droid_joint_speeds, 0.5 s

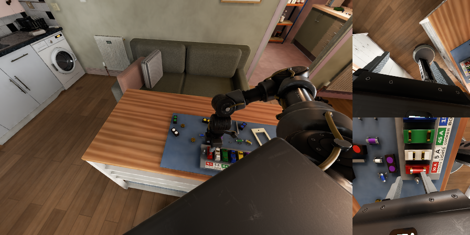R joints 73 61 -108 127 -68 -26 88, 329 -366 94, 0 0 -100, -90 43 0, 49. L joints -20 147 26 92 -79 52 122, 463 432 568, 0 0 -100, 0 -100 0, 110. Torso joints 867. Base. Head -29 50. Camera 118 -37 739, 57 -31 -76, -48 -88 0

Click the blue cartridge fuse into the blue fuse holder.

[0.01, -0.02, 0.04, -0.21, 0.03, 0.12, -0.91, 0.55, 0.00, 0.00, 0.00, 0.00, 0.00, 0.00, 0.00, 0.00, 0.000, 0.000, 0.000, 0.000, 0.00, 0.00]
